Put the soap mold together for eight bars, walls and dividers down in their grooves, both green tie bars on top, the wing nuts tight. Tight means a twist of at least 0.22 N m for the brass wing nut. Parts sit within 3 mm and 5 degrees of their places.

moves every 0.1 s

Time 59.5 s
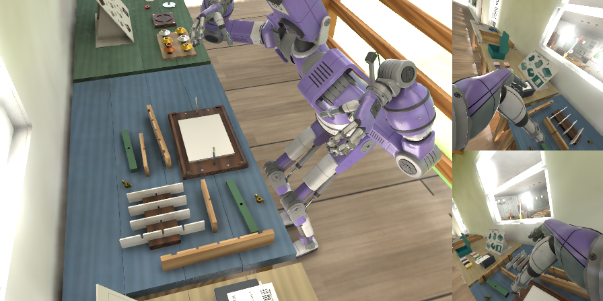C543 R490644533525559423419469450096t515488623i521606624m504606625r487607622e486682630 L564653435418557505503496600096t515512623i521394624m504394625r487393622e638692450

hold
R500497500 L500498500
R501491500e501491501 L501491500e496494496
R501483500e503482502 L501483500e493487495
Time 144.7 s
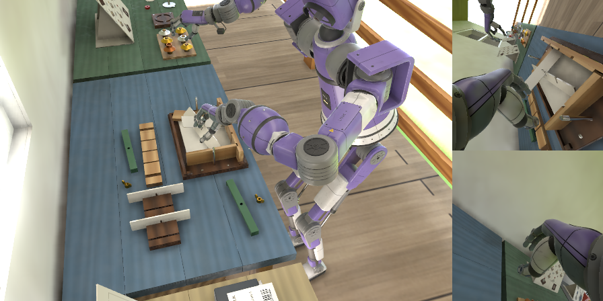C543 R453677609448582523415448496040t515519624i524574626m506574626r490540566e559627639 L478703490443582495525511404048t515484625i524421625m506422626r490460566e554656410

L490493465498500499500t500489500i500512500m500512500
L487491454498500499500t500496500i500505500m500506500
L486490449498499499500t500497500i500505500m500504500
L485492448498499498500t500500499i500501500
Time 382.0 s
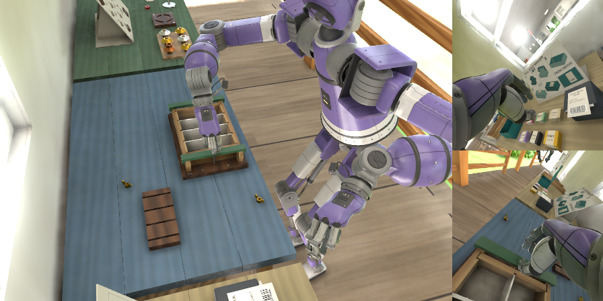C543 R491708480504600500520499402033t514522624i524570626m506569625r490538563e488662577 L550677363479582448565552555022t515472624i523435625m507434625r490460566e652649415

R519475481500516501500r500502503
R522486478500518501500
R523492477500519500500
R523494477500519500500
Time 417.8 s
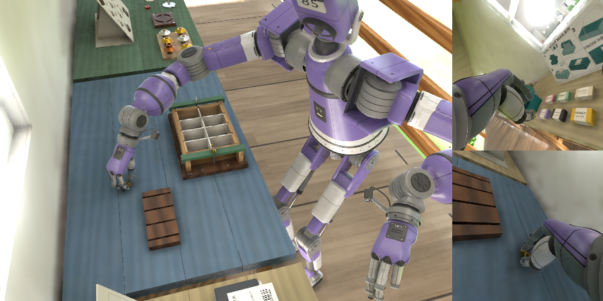C543 R418734461500600500453500412008t516535624i524557625m506560625r490540564e472669541 L575677341490583444552552568022t515472624i523435625m507434625r490460566e663648413

R500488500t500510497m500493497r500500497
R500482500i499496499
R500482500501500499500r500500497
R500487500
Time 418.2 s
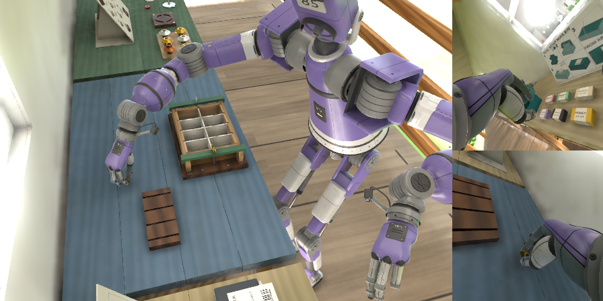C543 R418729461500600500453500412008t516536624i524557625m507560626r490540561e471667542 L575677342490582444552552568022t515472624i523435625m507434625r490460566e663648413

R500495500
Rm499493497r500501498
hold
Rr500499502
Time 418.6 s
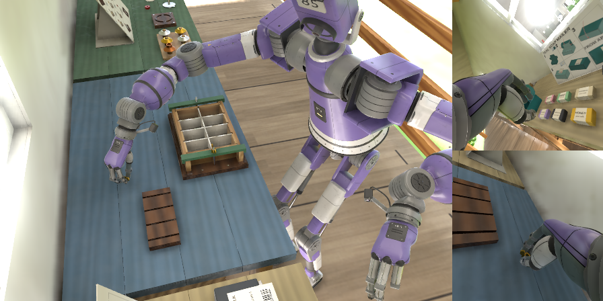C543 R418726461501600500453501412008t516536624i523557626m506560626r490541557e471666542 L575677341490583444552552568022t515472624i523435625m507434625r490460566e663648413

Rr500499502
hold
Rr500499502
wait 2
Rr500498501
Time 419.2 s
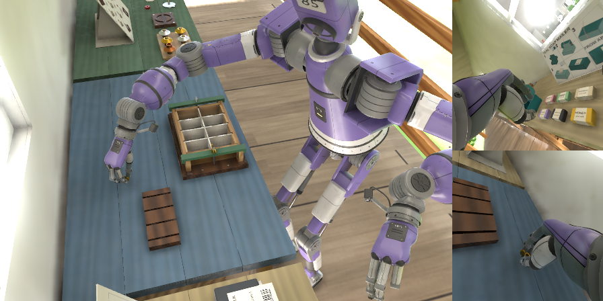C543 R418726461501600500453501412008t516536624i523557626m506560626r490538562e471666542 L575677341490583444552552568022t515472624i523435625m507434625r490460566e663648413

hold
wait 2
R500487500
R501473501
R503460506
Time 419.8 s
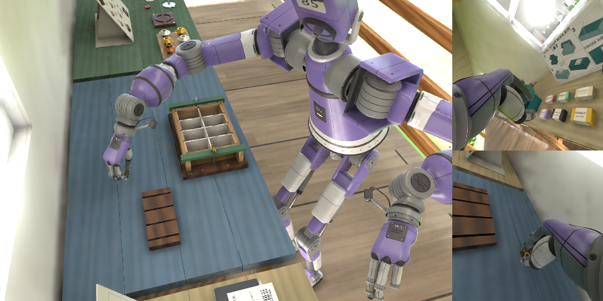C543 R418723461501600500453501412008t516536624i523557626m506560626r490537562e470664543 L575677341490583444552552568022t515472624i523435625m507434625r490460566e663648413

R507456512500499500500e498479522
R513457522499498501500e500478533
R519464532499497500500
R524475540500497500500
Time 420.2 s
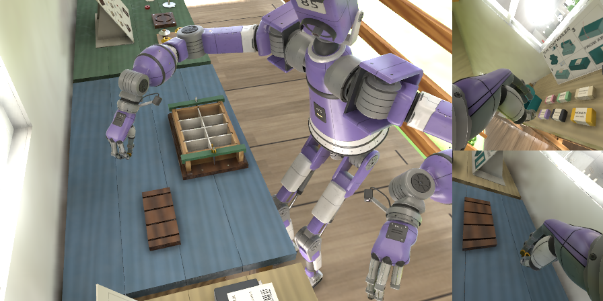C543 R423704470499600499455499411008t516536624i523557626m506560626r490537562e471656557 L575677341490583444552552568022t515472624i523435625m507434625r490460566e663649413

R526484544500497500500
R527490546500497500500
R528492547499496500500
R528495546499496500500
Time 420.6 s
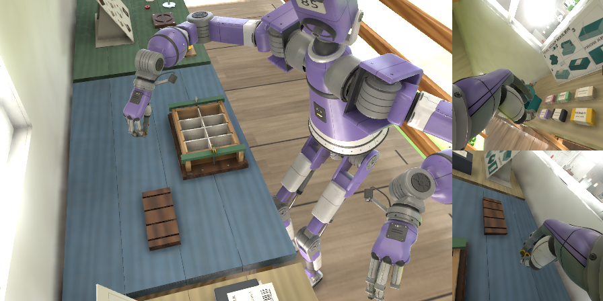C543 R434699489498600499459498409008t516536624i523557626m506560626r490537562e478653577 L575677341490582444552552568022t515472624i523435625m507434625r490460566e664649413

R528496547500496500500
R529499547500497499500
R529500548500497499500
R529502548500496500500
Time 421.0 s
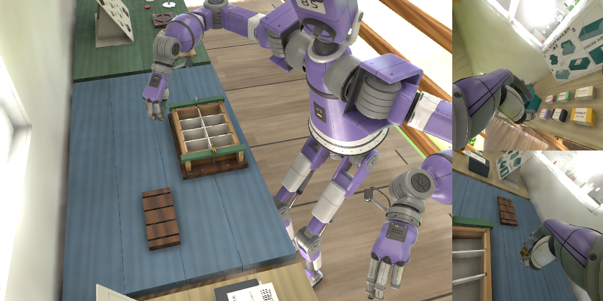C543 R444698506497600498463497407008t516536624i523557626m506560626r490537562e492647596 L575677341490583444552552568022t515472624i523435625m507434625r490460566e663649413

R528503547499496500500
R527505547499497500500e545483529
R527506546499497500500e547485525
R528508547500496500500e547487521
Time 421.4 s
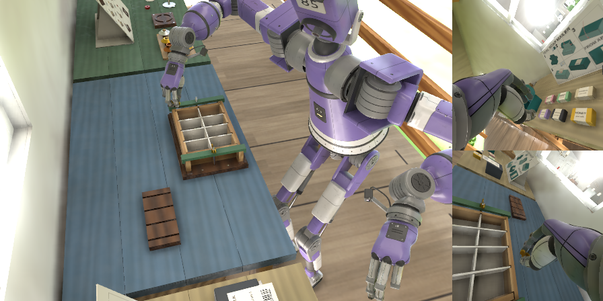C543 R456699528496600496468495405008t516536624i523557626m506560626r490537562e511640609 L575677341490583444552552568022t515472624i523435625m507434625r490460566e663649413

R528509547500496500500
R527509546499497500500
R526511544499497500500
R519514533
